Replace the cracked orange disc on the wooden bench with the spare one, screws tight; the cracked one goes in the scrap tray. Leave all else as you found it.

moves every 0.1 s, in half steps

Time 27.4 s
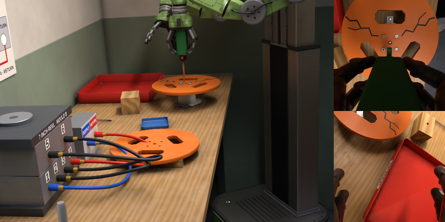C518 R485606827487582445411466470126t518426647i518574647m482574647r482426647e557572821 L507602756500600501598500481035t519525646i518474646m482475646r482524646e575565733

L542504493498502500500
L526502495
L509500498500500498500
hold
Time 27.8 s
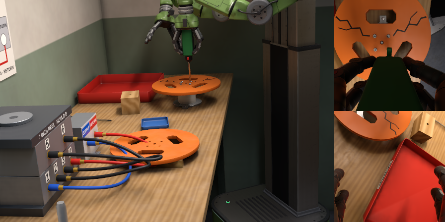C518 R485606827487582445411466470126t518426647i518574647m482574647r482426647e557572821 L511603755501600501598500480035t519525646i518474646m482475646r482524646e580565732

hold
hold
hold
L504504499
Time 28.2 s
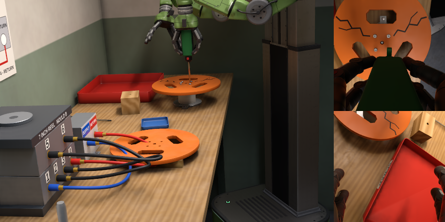C518 R485606827487582445411466470126t518426647i518574647m482574647r482426647e557572821 L511603755501600501598499480035t519525646i518474646m482475646r482524646e580565732

L502514498
L502518498
L502516500
L504518499
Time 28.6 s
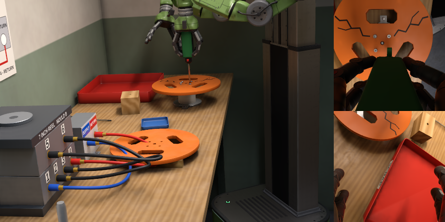C518 R486606827486582445411466470126t518426647i518574647m482574647r482426647e557572821 L511604755500600501598500480035t519525646i518474646m482475646r482524646e580567732

L504516499
L502514498
hold
hold
